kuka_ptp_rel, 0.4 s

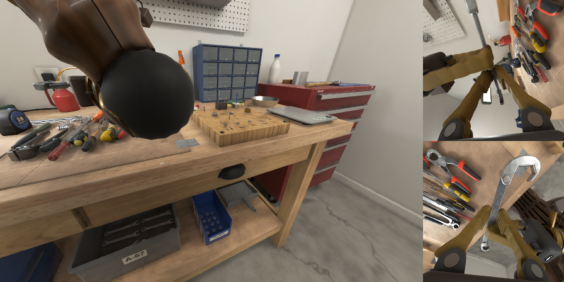R joints 117 2 65 67 124 81 124, 523 8 155, 0 0 -100, -93 -38 0, 12. L joints 121 -17 43 110 51 106 -118, 504 38 149, 93 37 0, 0 0 -100, 4. Torso joints 380. Camera 173 -37 171, 82 -36 -44, -40 -92 1

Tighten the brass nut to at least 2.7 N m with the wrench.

R: PTP_REL {A1 -0.06, A2 -0.12, A3 0.00, A4 -0.19, A5 0.00, A6 0.04, A7 -0.05}
R: GRIP(0.0)
L: PTP_REL {A1 0.11, A2 0.05, A3 -0.07, A4 0.22, A5 -0.06, A6 -0.05, A7 -0.07}
L: GRIP(36.0)
